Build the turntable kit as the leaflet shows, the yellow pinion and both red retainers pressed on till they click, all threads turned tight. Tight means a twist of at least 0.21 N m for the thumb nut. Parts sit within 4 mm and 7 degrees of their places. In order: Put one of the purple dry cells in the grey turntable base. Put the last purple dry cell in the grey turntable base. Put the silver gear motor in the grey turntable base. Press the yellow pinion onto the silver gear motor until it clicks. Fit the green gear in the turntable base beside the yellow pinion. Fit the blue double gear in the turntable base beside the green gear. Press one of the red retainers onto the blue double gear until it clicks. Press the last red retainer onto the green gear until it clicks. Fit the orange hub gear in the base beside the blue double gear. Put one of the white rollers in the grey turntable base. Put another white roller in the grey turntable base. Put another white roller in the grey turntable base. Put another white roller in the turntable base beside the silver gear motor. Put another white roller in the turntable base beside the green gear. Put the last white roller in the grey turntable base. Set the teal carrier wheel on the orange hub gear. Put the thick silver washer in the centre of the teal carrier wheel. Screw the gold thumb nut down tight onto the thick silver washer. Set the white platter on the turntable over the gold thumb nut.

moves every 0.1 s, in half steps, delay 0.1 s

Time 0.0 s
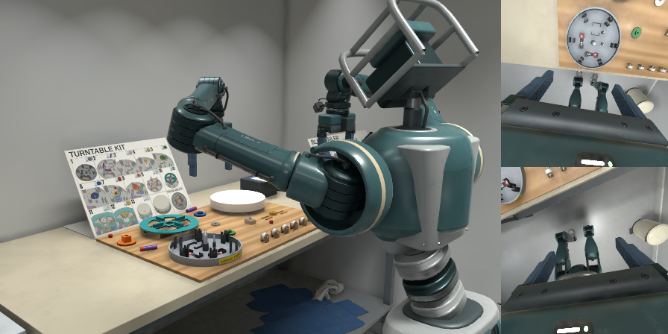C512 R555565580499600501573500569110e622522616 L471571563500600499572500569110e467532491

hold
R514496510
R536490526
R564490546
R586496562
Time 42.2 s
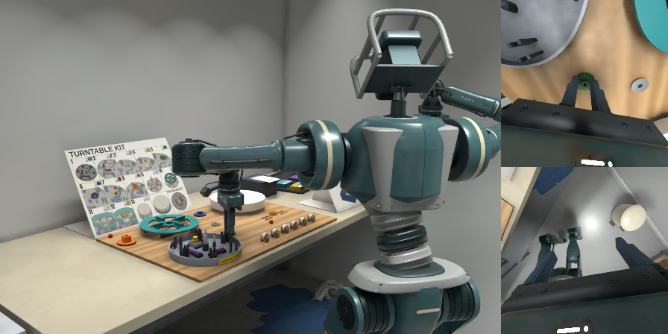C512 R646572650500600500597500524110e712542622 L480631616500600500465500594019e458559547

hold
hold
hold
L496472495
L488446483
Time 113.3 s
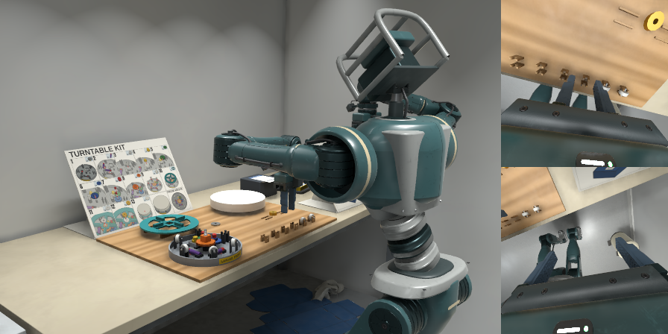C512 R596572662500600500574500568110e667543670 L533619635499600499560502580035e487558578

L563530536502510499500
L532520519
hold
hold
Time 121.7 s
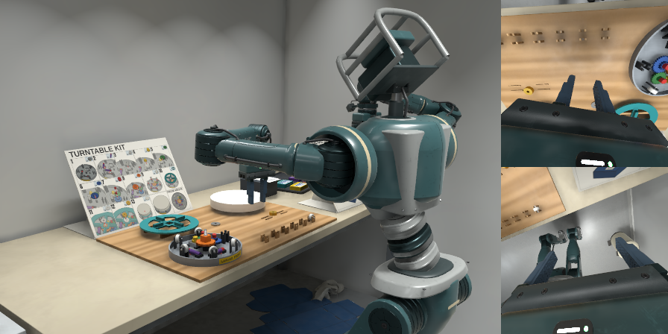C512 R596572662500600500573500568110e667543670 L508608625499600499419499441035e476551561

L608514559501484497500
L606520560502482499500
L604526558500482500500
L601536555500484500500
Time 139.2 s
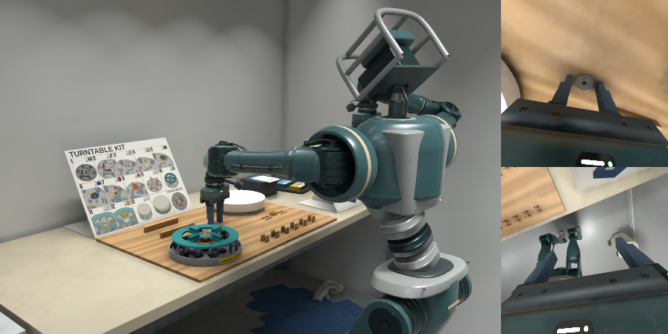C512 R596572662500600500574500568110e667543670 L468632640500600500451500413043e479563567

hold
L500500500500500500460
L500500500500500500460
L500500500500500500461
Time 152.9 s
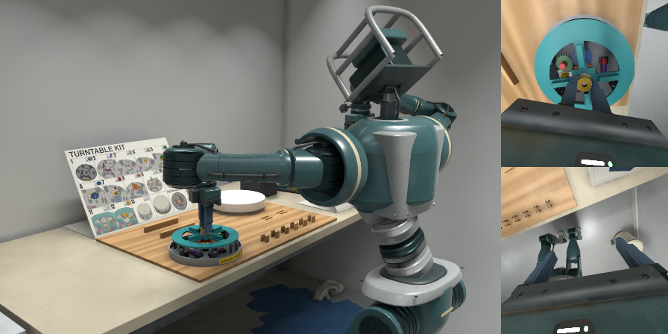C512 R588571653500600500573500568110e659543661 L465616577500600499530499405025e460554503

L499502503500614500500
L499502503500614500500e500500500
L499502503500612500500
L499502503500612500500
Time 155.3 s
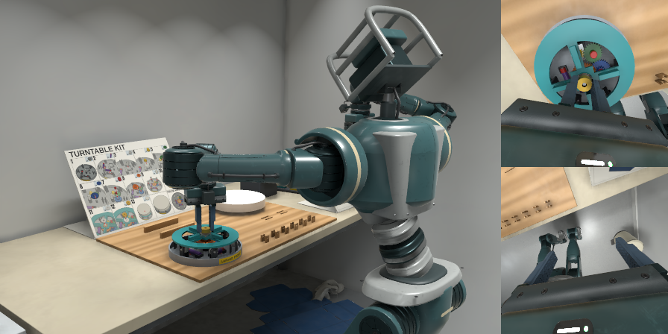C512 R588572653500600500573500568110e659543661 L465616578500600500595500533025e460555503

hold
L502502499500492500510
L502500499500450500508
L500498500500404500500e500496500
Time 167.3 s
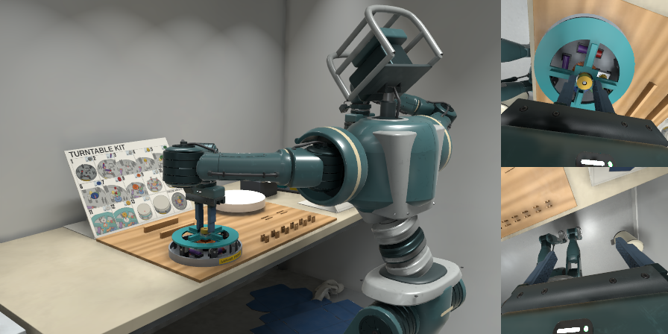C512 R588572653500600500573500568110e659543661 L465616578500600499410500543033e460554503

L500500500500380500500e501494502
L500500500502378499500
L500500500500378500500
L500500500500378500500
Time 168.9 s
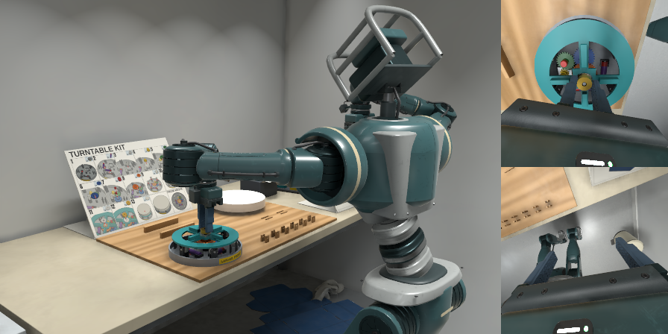C512 R588572653500600500573500568110e659543661 L465616577500600499539500408027e460553503

L498500501500620500500
L498500501500622500500
L499500503500622500500e500496500
L499500503500620500500
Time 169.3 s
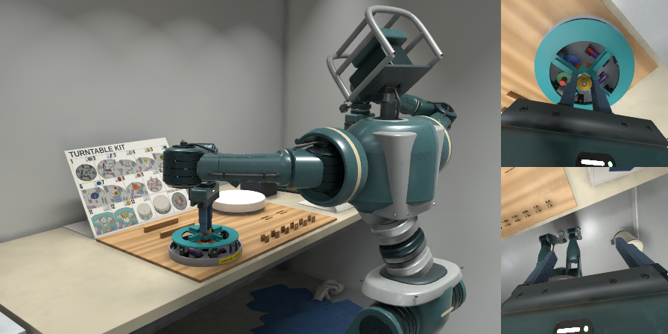C512 R588572653500600500573500568110e659543661 L465616577500600499453500412027e461554503

L499500503501620502500
L499500503501620502500
L499500503500622500500
L499500504500622500500e499496504
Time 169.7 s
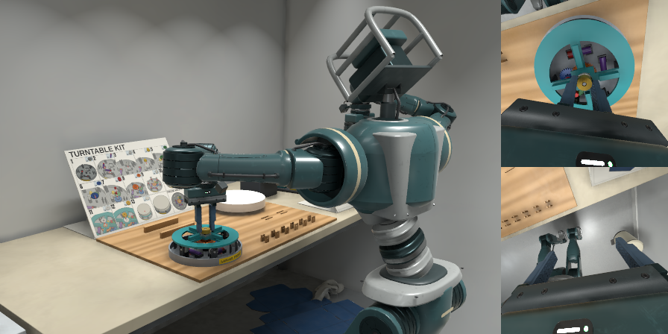C512 R588571653500600500573500568110e659543661 L465616577500600499405500470027e460554503

L501500504502622499500
L501500504502620499500
L501500504502620499500
L501500504500622500500e500496500
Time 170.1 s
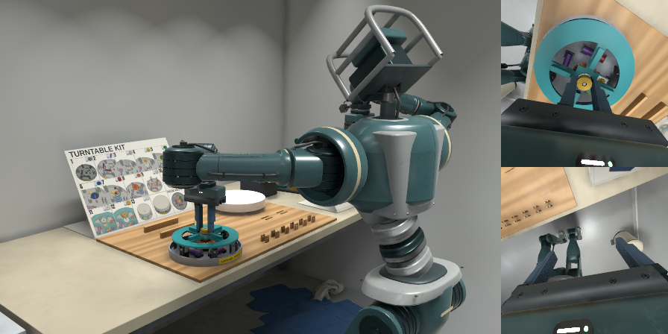C512 R587572653500600500573500568110e659543661 L465616577500600499424501565027e460554503

L503500503500622500500
L503500503502620499500
L503500503502622499500
L503500503500622500500
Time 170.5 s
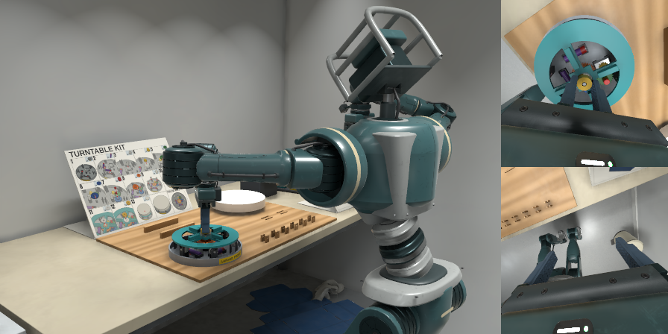C512 R587571653500600500573500568110e659543661 L465616577500600499503501600027e460554503

L503500501500620500500e500496500
L503500501499622498500
L503500501499622498500
L503500501500614500500
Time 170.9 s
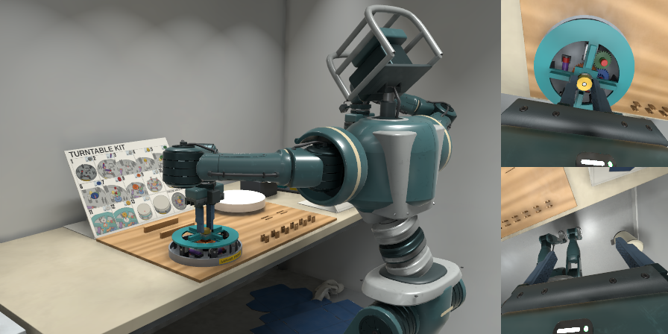C512 R588571653500600500573500568110e659543661 L465616578500600499572501569027e460554503

L502500499500572500500
hold
L502500499500504500500
hold
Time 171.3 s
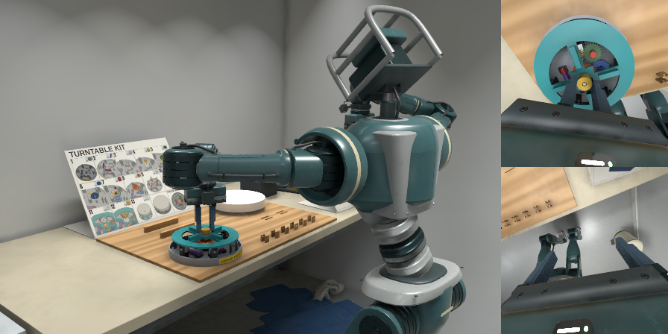C512 R588572653500600500573500568110e659543661 L465616578500600500595500533027e460555503

L502500499500492500510
L502498499500450500506e501494502
L500498500500406500500
L498498501500386500500
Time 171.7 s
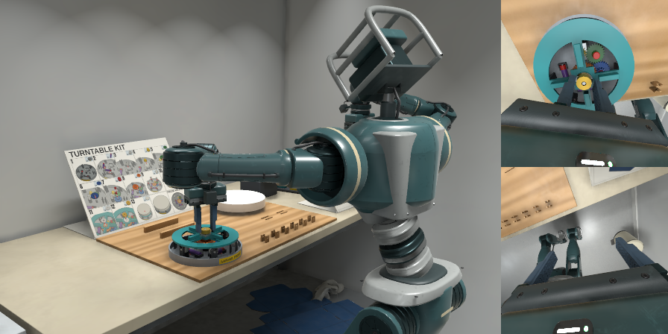C512 R588572653500600500573500568110e659543661 L465616578500600500578500563033e460554503

L500500500500382500500
L500500500500380500500e500496500
L500500500500380500500
L500500500500382500500
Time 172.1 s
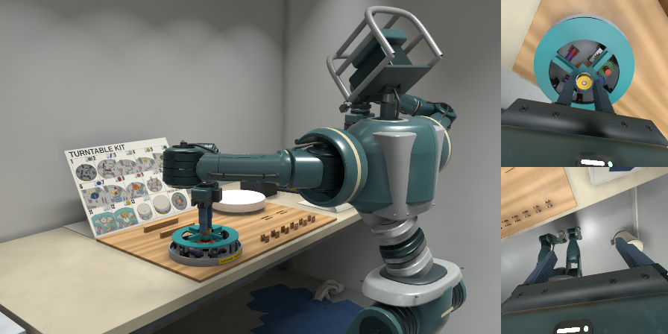C512 R588571653500600500573500568110e659543661 L465616578500600499512501599033e460554503

L500500500502380499500
L500500500502380499500e501496496
L500500500500380500500
L500500500500382500500
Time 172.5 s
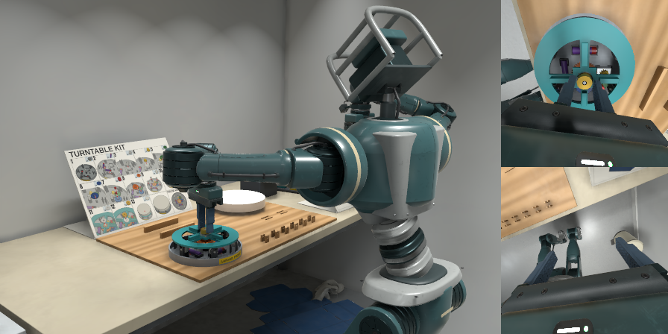C512 R588571653500600500573500568110e659543661 L465616578500600500431500572033e460554503

L500500500500382500500
L500500500500382500500e500496500
L500500500500380500500
L500500500500380500500
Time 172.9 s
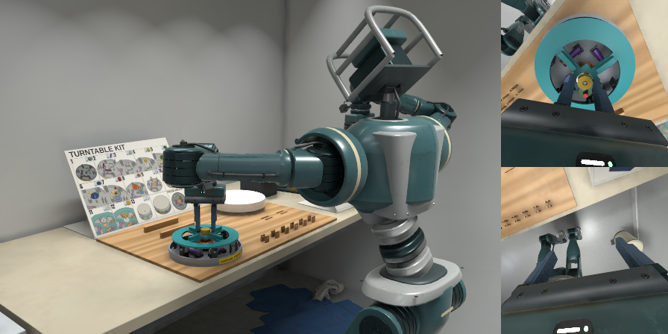C512 R588572653500600500573500568110e659543661 L465616578500600499400500493033e460554503

L500500500500380500500
L500500500500382500500e500496500
L500500500500382500500
L500500500500382500500
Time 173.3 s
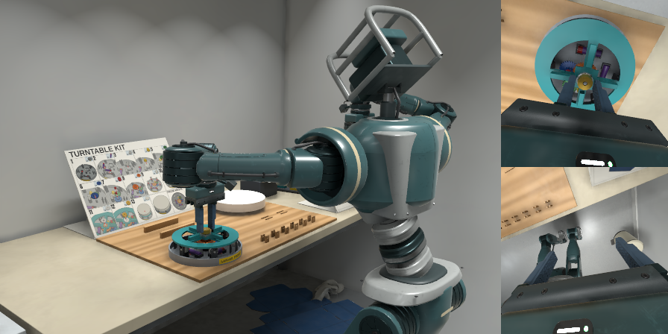C512 R588571653500600500573500568110e659543661 L465616578500600499442499419033e460554503

L500500500500380500500
L498500501500380500500e500498500
L500500500500382500500
L500500500500382500500
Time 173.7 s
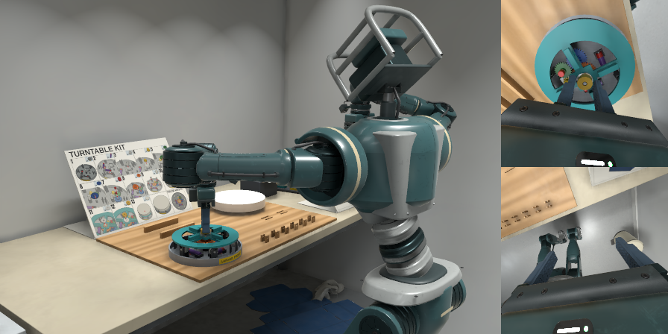C512 R588572653500600500573500568110e659543661 L465616578500600499526499403033e460554503

L500500500500396500467e500498500
L500500500500474500500
L500500500500560500500
L500500500500602500500
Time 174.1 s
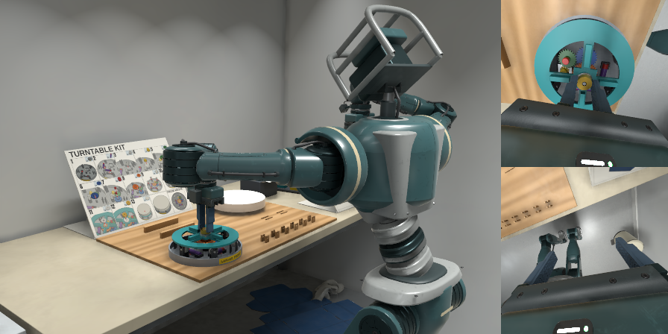C512 R588572653500600500573500568110e659543661 L465616578500600499555499417025e460554503

L498500501500610500500e501494502
L498500501500610500500
L498500501500610500500
L499500503500610500500
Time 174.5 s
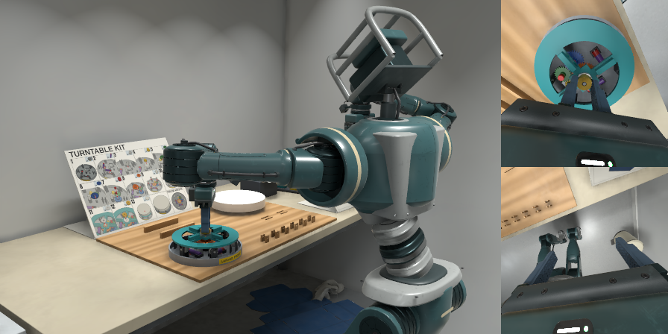C512 R588572653500600500573500568110e659543661 L465616577500600499477499403025e460554503

L499500503501608502500
L499500503503608501500
L499500503502610499500e501496502
L499500503500610500500
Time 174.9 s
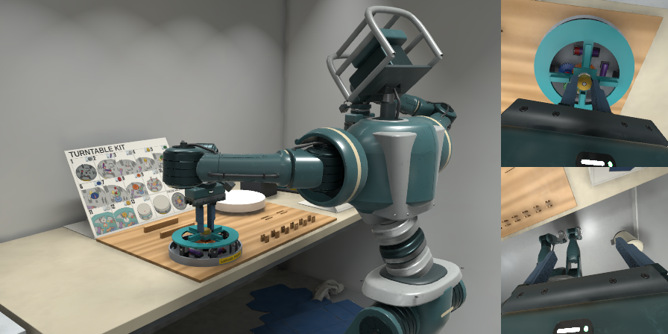C512 R588571653500600500573500568110e659543661 L465616577500600499414499449025e460554503

L499500504502610499500
L501500504502610499500
L501500504502610499500
L501500504500610500500e500494500
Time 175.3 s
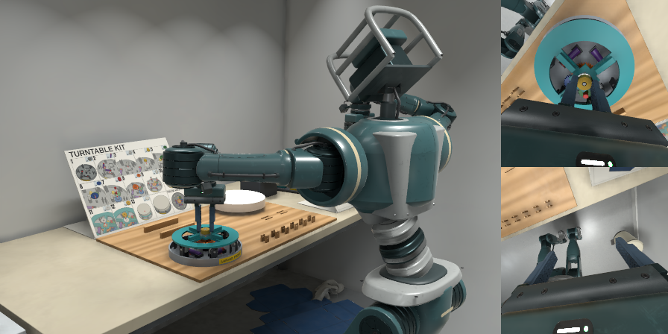C512 R587571653500600500573500568110e659543661 L465616577500600499404500527025e460554503

L501500504500610500500
L501500504502610499500
L503500503502610499500
L503500503500610500500
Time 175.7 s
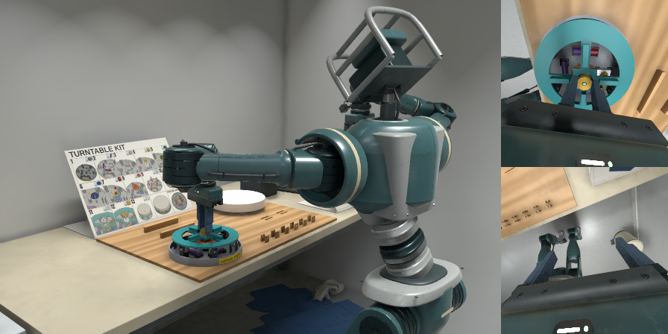C512 R588571653500600500573500568110e659543661 L465616577500600499453500588025e460554503

L503500503500602500500
L503500503500566500500e500494500
hold
hold
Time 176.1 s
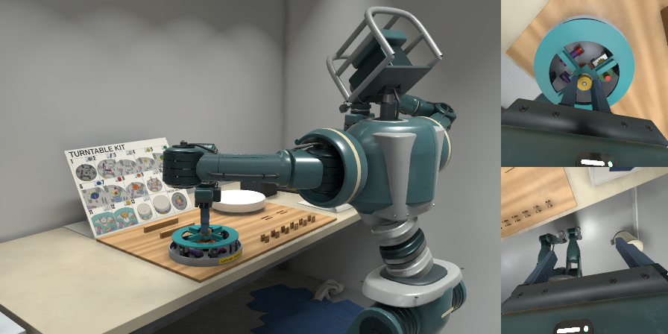C512 R588572653500600500573500568110e659543661 L465616577499600499500501600025e461554503

hold
L503502501499538498500
L503504501499572498500
L503504501500554500500
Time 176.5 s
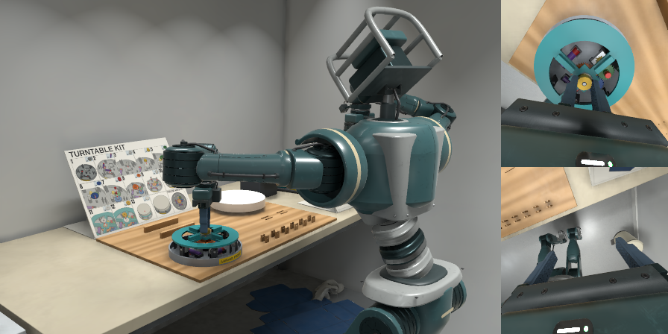C512 R588571653500600500573500568110e658543661 L465616577500600499519501598025e461554503

L503504501500520500500
hold
hold
L503504501499538498500
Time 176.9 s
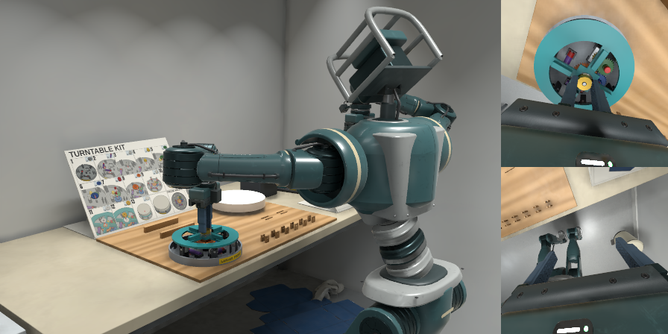C512 R588572653500600500573500568110e658543661 L465616577500600500535501594025e461554503

L503506501500570500500
L503506501500554500500
hold
L503504501499508498500
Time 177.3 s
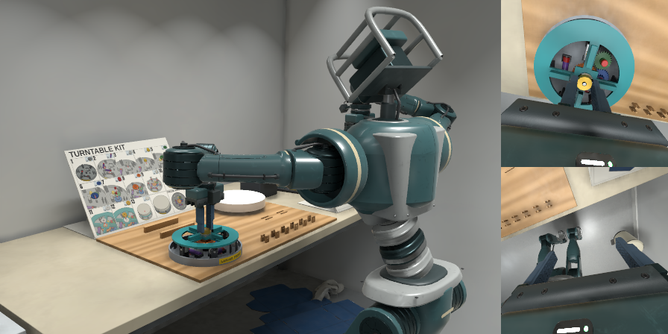C512 R588572653500600500573500568110e658543661 L465616578499600500563501578026e460555503

hold
hold
R473496521503500503460 L502502499500502500510
R446492546506500504460 L502498499500500500506
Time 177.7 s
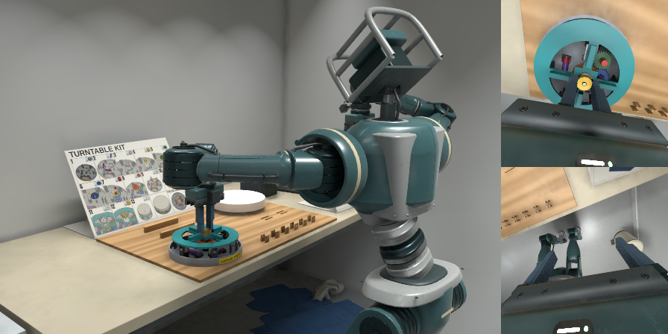C512 R586571654499600501573500568107e657543662 L465616578500600499564501577032e460555503

R418494565509498508460e442474523 L500492500
R402500579511498509460e432474525 L499484504500500500483
R396508585512498511460e428482524 L500478525503502503500
R394516586512500511460e425488521 L501476552506502504500
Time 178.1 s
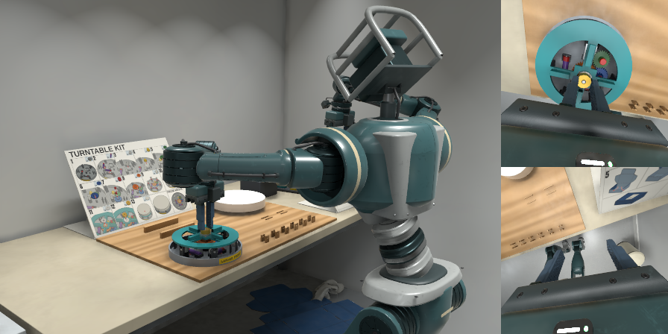C512 R566571669493599507572500569071e643538667 L465613579499600500564501577014e460553505

R394524586513500513460e426496518 L499478587509502508500
R396530585515498512460e423502515 L499482610510504511500
R397536585515498512461e420504512 L498488621511504513500
R397542585513498513500 L499492623513504513500
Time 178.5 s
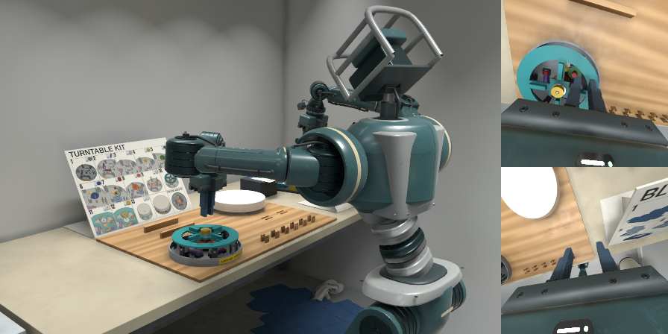C512 R546576684486598515572500569039e630537669 L464609598493600506565500576015e459551517

R401550582513498513500 L500496620513504515500
R404560578513500513500 L500500620513504515500
R410574572513500513500 L499504623513504513500
R417586568512498511500 L497506623513504513500
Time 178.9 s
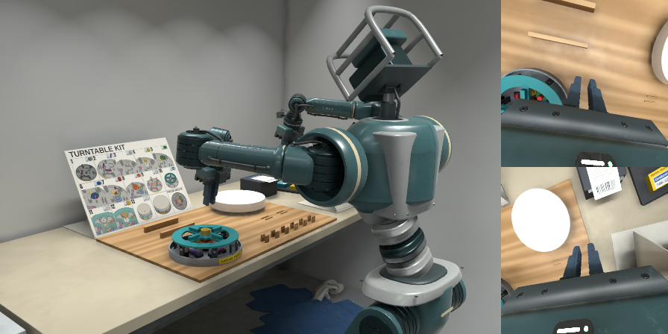C512 R522590702477594523571501570014e608544670 L464609627482597515568501574015e464551544

R429600559512498511500 L499508623515502514500
R442608549512498511500 L498512621515502514500
R462598532511500507500 L497518619513504513500
R478578518508500506500 L498524614513504513500
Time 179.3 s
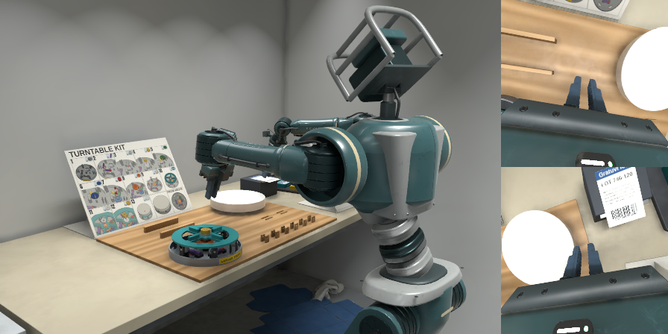C512 R510609712471591529570500571014e598553669 L463611650475594524569500572015e472554560

R491544509 L499528591512504511500
L500530563509502508500
L497520530
R499500498 L497508509
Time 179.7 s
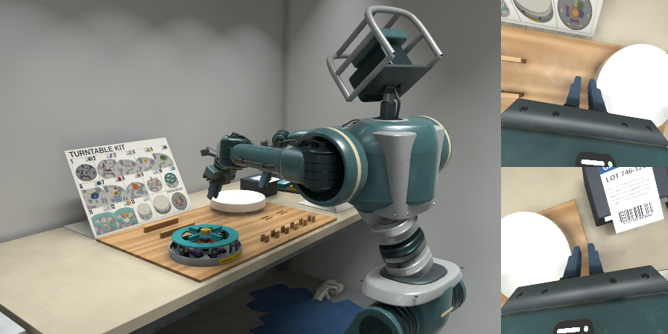C512 R508617713469590531570500571014e595558668 L463617668469590530570500571015e488560577

hold
hold
R494500496501500502500 L503510501
R489502493 L503520501501502502500
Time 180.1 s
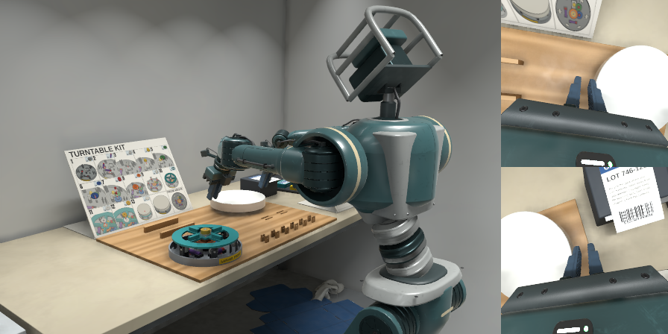C512 R507617713468590531570500571014e595558668 L463617668469590530570500571015e488560577

R492514494501500502500 L503532501
R497526497 L500538500
R500534500 L501534502
R500532500 L500524500
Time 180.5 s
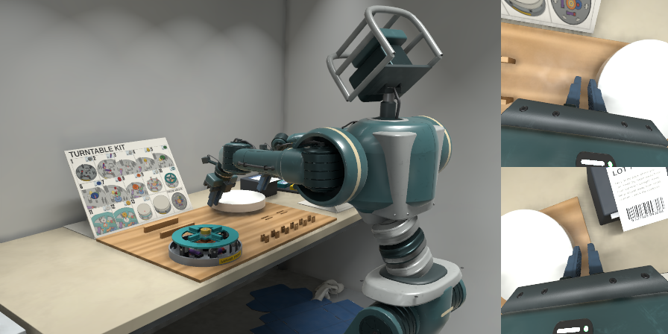C512 R506620712468589531570501571014e595560668 L463624668469590531571501570015e488563577

R500528500
R500520500 L500504500
R497510497 L504500505
R491504492 L509500508
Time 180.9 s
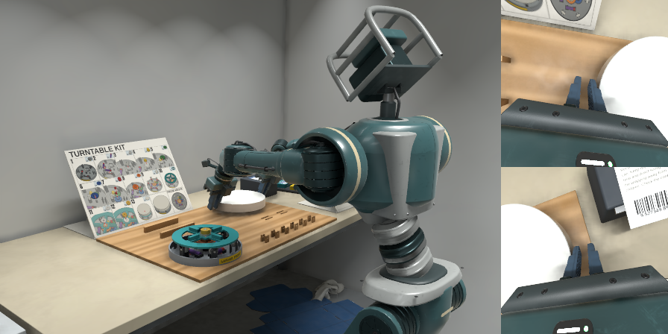C512 R506626712468589531570501571014e594563667 L463626668469590531571501571015e489565578

R491500491 L511500509
R493500492 L509500508
R494500494
hold
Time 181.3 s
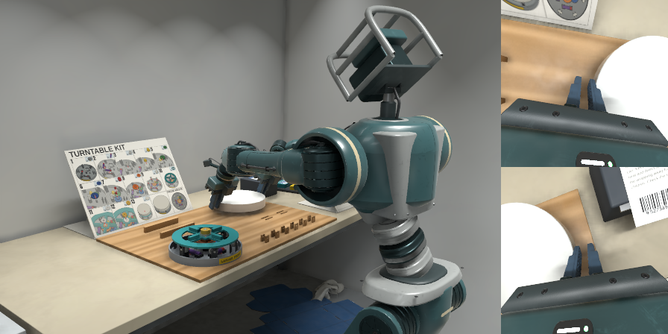C512 R505626711468589532571500570013e593563667 L464626669468590530571501571014e491565579

hold
R493474492 L507474502
R491450484 L504450494
R485442454 L497444467502500499500
R480454427 L493456435
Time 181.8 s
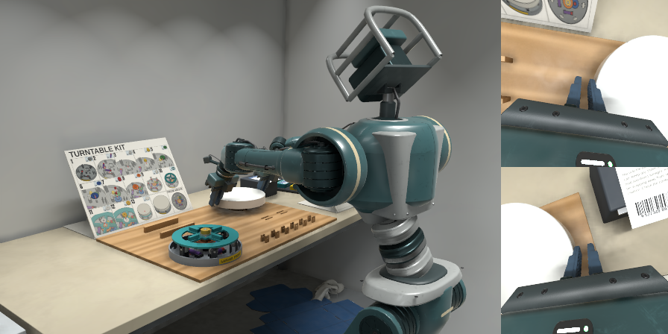C512 R505620709468589532571500570013e594559668 L464620668468590530571501571014e486560575

R473464406498496501500e502464499 L490464413501498497500
R469470388e497470497 L487470392
R471476381498494501500e490476495 L486476387
R473484395 L489482403499498498500
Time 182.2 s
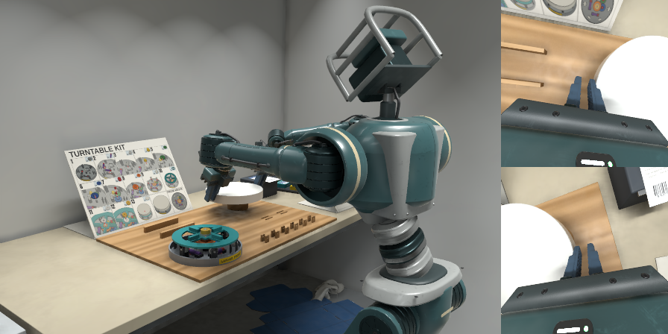C512 R501613690468590531570500571013e593553667 L460613647468590530569501572014e469554554

R480490427 L492490433
R489494461499498503500 L499494471
R494496483
R496498493 L507498502
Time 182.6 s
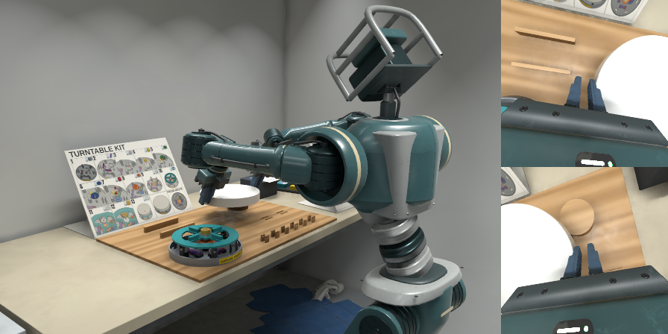C512 R499612677468589531570500572013e592551667 L458612635467590529568501573014e465552546

hold
hold
R489494466 L500494475
R483492436499496503500 L494492445502500499500e481484443
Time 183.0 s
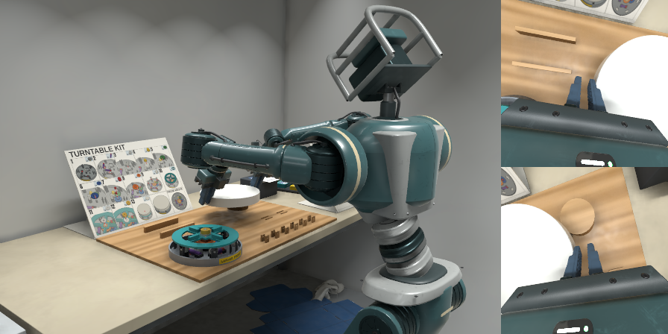C512 R499612677468590531570500572013e592551667 L458612635468590529568501573014e465552545

R474490403 L485490412e475484411
R470492384500496500500 L484492389502498499500
R469492375500494500500 L483494379
R468494372 L482494377502498499500
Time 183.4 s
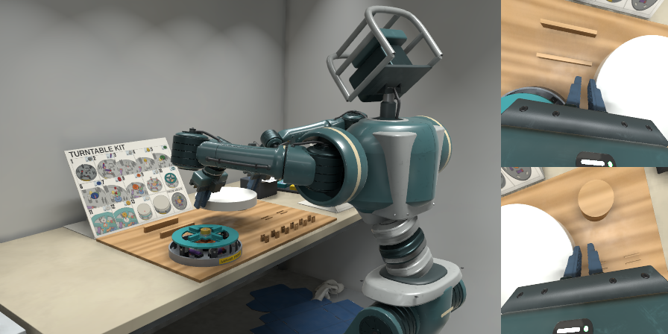C512 R494611657468590531568500573013e583549662 L455611614467590529567501574014e460550521

R468494373499496503500 L481494380
R470494371499496503500 L480496378500498500500
R470494371499494503500 L480496378
R470496373 L482496377499498498500
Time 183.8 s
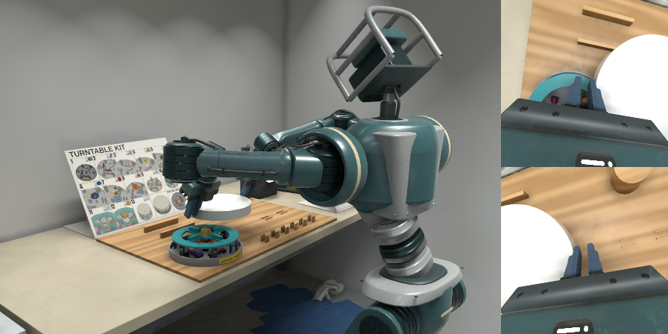C512 R490610635467589530567500574013e574548656 L451610591466590529566501575014e461552501

R469496375500496500500 L483496379499498498500
R470496377500496500500 L482498384500498500500
R474498397499496503500 L485498404502498499500
R482498422 L491498429
